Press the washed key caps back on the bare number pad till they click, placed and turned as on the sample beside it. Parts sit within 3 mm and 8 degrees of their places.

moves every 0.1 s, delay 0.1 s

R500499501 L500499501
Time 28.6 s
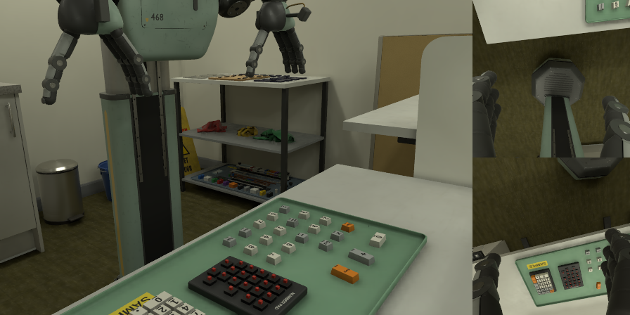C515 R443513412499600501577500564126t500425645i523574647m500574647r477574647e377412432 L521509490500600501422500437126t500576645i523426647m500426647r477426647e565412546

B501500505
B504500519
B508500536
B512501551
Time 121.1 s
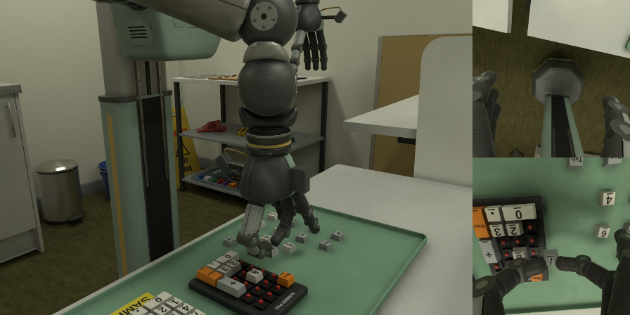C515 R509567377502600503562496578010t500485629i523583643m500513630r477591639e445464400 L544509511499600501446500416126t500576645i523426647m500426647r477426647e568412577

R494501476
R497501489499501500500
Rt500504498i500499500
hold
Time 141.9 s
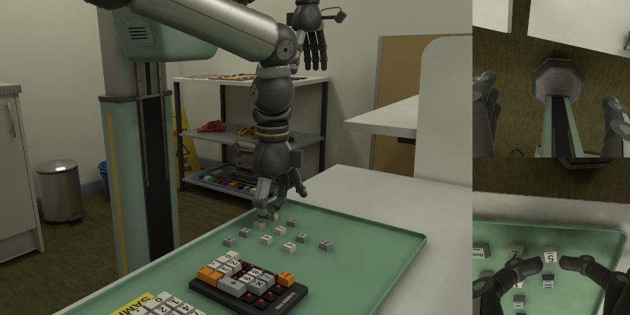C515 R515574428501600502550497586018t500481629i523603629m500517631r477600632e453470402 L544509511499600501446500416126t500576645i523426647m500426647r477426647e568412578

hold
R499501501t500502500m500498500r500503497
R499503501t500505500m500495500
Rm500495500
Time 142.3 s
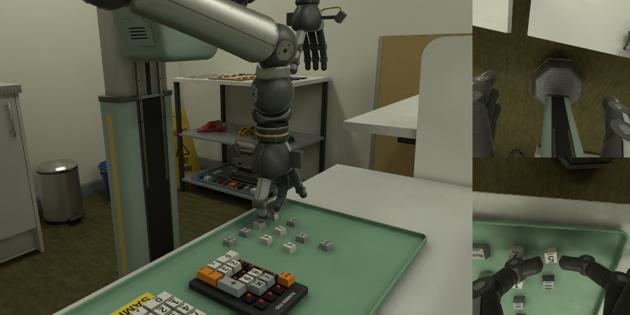C515 R515575428501600502550497586017t500482629i523603629m500516631r477600632e453471402 L544509512499600501446500416126t500576645i523426647m500426647r477426647e568412578

Rt500500499m500499499
Rt500502498i500497503m500496498r500502498
Rt500503498i500495505m500495497r500498501
Ri500494505r500496503
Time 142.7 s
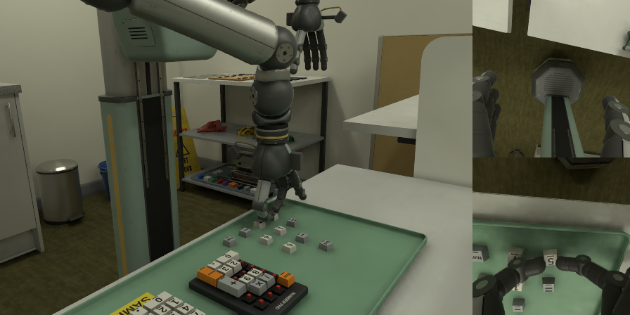C515 R515575428501600502550497586010t500485629i523602629m500512630r477599633e453471402 L544509511499600501446500416126t500576645i523426647m500426647r477426647e568412578

R499498501i500494505r500496503
R499491501i500494505r500498501
R499483498i500494505
R496479486500501500500i500494504m500495498r500501499
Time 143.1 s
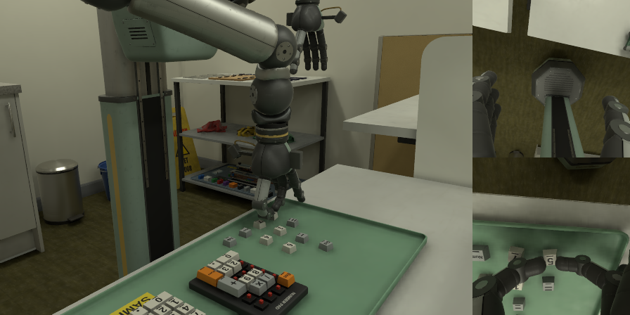C515 R515573428501600502550498586010t500485629i523595636m500512630r477590639e452469402 L544509511499600501446500416126t500576645i523426647m500426647r477426647e568412578

R492480472500503500500i500498502
R488488460500504500500e482489495
R487496454500504500500i500498501r500504498
R486499451500504500500
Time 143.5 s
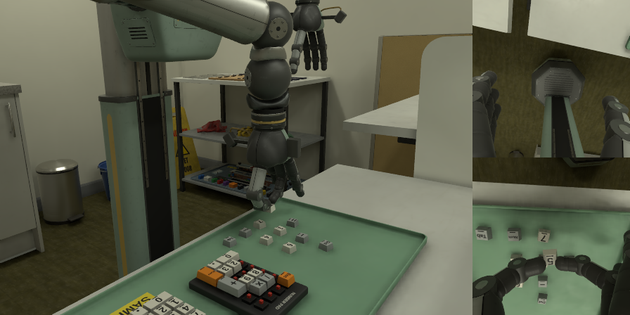C515 R512567417501600502554497584010t500485629i523591638m500512630r477588641e445466400 L544509512499600501446500416126t500576645i523426647m500426647r477426647e568412578

R486499450500504500500
R486498451500504500500i500497502r500500499
R486499451500504500500i500496502r500498501
R487499454499504500500r500496502
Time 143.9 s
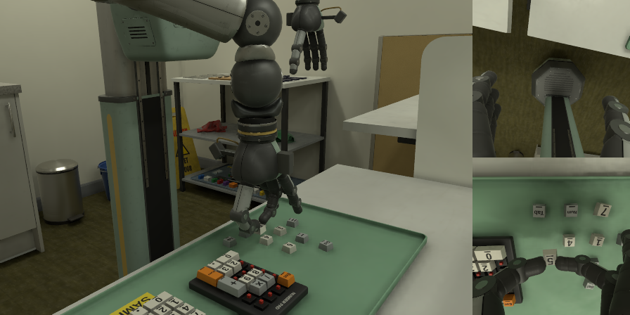C515 R506567395502600503558497581010t500485629i523588640m500512630r477590639e438464399 L544509511499600501446500416126t500576645i523426647m500426647r477426647e568412577

R488499459499503500500r500494503
R490500467499503500500i500497501e504498500
R493502478r500496502
R497501489500501499500
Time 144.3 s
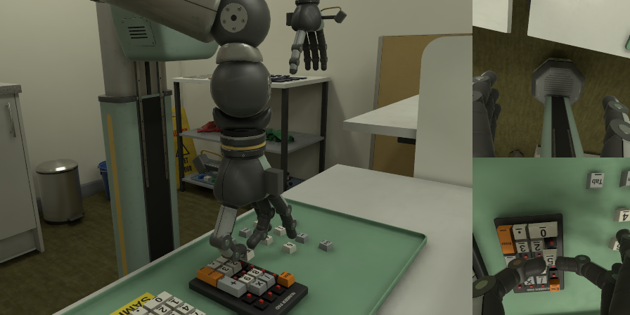C515 R500567376502600503563497578010t500485629i523583643m500512630r477584642e437464399 L544509511500600501446500416126t500576645i523426647m500426647r477426647e568412577

R498500497
R499499501499500500500
hold
hold
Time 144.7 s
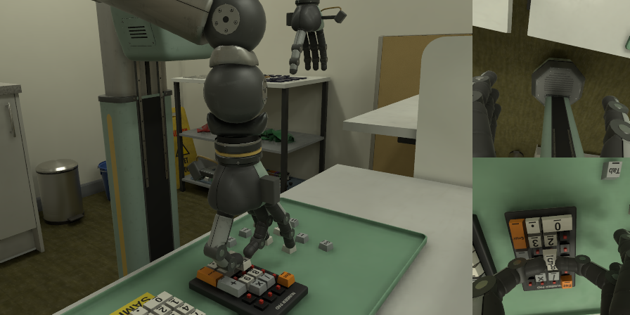C515 R500568374502600502563497577010t500485629i523582643m500512630r477583643e437464399 L544509511499600501446500416126t500576645i523426647m500426647r477426647e568412578

R500498501
hold
hold
R500498502
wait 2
